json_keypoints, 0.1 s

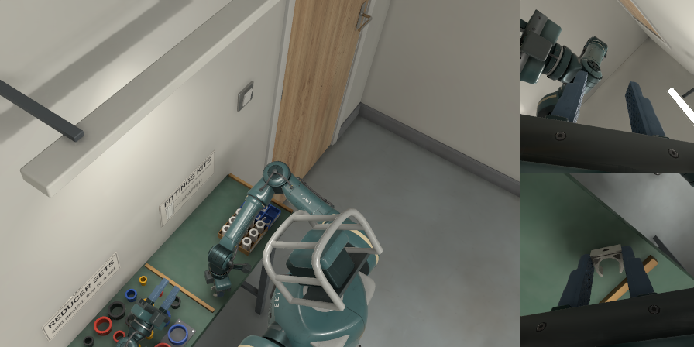R 367 -35 45, 1 0 -100, -78 63 0, 33. L 445 110 199, -1 -94 34, 47 29 83, 45. Base. Camera -111 683 1764, 29 -55 -78, -83 -55 8
{"right": {"points": [366.6, -34.9, 165.3, 387.9, -51.5, 45.4, 346.7, -18.0, 45.2]}, "left": {"points": [445.8, 223.2, 159.0, 460.3, 119.7, 226.2, 429.6, 100.7, 172.3]}, "base": [0.0, 0.0, 0.000]}

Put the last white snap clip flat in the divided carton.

{"right": {"points": [368.0, -63.9, 197.3, 386.4, -80.9, 77.4, 351.1, -46.6, 77.2]}, "left": {"points": [445.6, 223.0, 159.2, 460.1, 119.5, 226.5, 429.4, 100.5, 172.6]}, "base": [-0.2, -0.1, 0.000]}
